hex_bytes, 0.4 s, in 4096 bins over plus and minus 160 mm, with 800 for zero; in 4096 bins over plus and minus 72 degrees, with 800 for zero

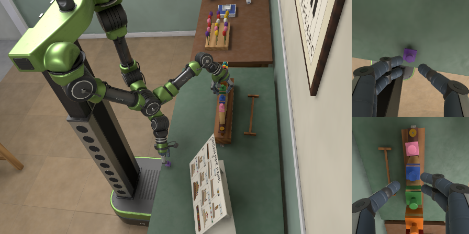R 84 1159 1139, 6 100 0, -99 6 12, 34, tips 0 -26 145, 12 25 147, -12 25 147. L -259 1401 899, 0 100 0, -7 0 -100, 26, tips 0 22 145, 12 -21 147, -12 -21 146. Base. Camera 1481, -11 76 64, 99 14 0

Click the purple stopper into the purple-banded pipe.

8027F7775800800800BAB80080080080080080080080080080A7FF8ED7FE7FF897CB1800800800800800800800800800800800800
